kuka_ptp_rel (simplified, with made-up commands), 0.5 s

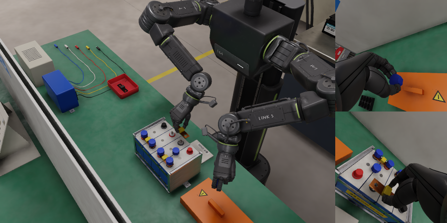R joints 107 0 -118 108 -119 72 -62, 446 81 175, 0 0 -100, 100 0 0, 9, tips 13 24 104, 13 53 106, 5 38 53, -8 35 48, -18 35 43. L joints 127 58 -144 116 57 -67 106, 508 345 197, 0 0 -100, -76 -65 0, 21, tips 13 -22 104, 20 -55 105, 5 -55 105, -8 -36 47, -18 -35 42. Torso joints 710. Base. Camera 959 684 1055, -42 -57 -71, -80 60 0

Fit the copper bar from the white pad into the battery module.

R: PTP_REL {A1 -0.61, A2 -0.44, A3 -1.66, A4 -0.80, A5 -1.03, A6 -1.36, A7 0.71}
R: GRIP(0.0)
L: PTP_REL {A1 0.06, A2 0.02, A3 0.01, A4 0.05, A5 0.02, A6 -0.06, A7 -0.01}
L: GRIP(5.5)
